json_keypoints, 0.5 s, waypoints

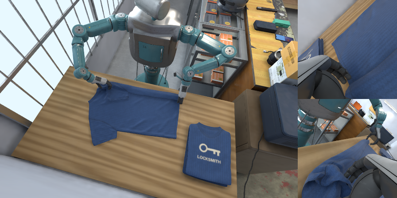R 497 -272 40, -2 7 -100, -23 97 7, 47, tips 15 16 124, 21 78 125, 4 78 125. L 441 297 37, -7 -1 -100, -99 -9 7, 47, tips 15 -16 124, 21 -78 126, 4 -78 125. Base. Camera 1067 173 1045, -48 -8 -87, -24 97 4
{"right": {"points": [499.4, -279.8, 160.1, 504.8, -304.1, 38.1, 489.4, -239.3, 42.8], "thumb": [15.2, 16.0, 124.5], "index": [21.3, 77.8, 125.2], "middle": [4.1, 77.9, 125.3]}, "left": {"points": [449.9, 298.7, 156.6, 407.8, 294.6, 39.4, 474.9, 300.3, 34.5], "thumb": [15.2, -15.6, 124.2], "index": [20.8, -78.0, 125.6], "middle": [3.9, -78.1, 125.1]}, "base": [0.0, 0.0, 0.000]}

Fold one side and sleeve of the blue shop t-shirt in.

{"right": {"points": [526.8, -290.6, 232.3, 521.6, -315.1, 110.3, 534.6, -249.9, 114.8], "thumb": [15.1, 15.3, 124.5], "index": [21.4, 78.0, 125.3], "middle": [4.2, 78.6, 125.5]}, "left": {"points": [457.3, 298.4, 202.6, 415.2, 294.4, 85.3, 482.4, 300.1, 80.5], "thumb": [15.0, -15.3, 124.3], "index": [21.0, -78.5, 125.2], "middle": [3.9, -79.1, 124.8]}, "base": [0.1, 0.0, 0.000]}
